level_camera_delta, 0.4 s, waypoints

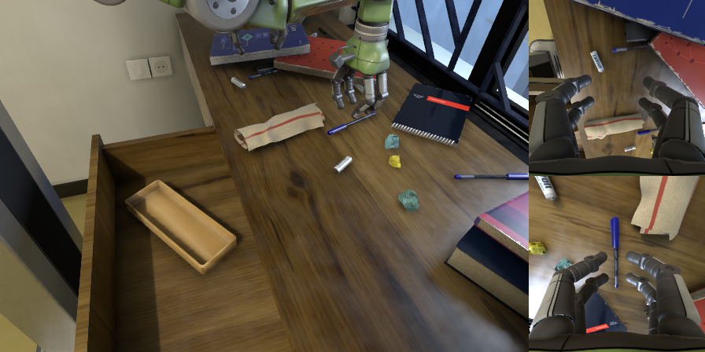R 196 404 644, 0 100 0, -57 0 82, 26, tips 19 -21 147, 18 21 147, -18 21 146, -18 -21 146. L -15 340 815, 0 100 0, 95 0 30, 72, tips 18 44 147, 18 -44 147, -18 -44 147, -18 44 147. Base. Camera 1256, 0 69 72, 100 0 0

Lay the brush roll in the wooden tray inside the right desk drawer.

R503536500500501500500t500499500i500500500m500500500r500500501 L501500500500500500499t500499500i500500500r500500500 B500500500
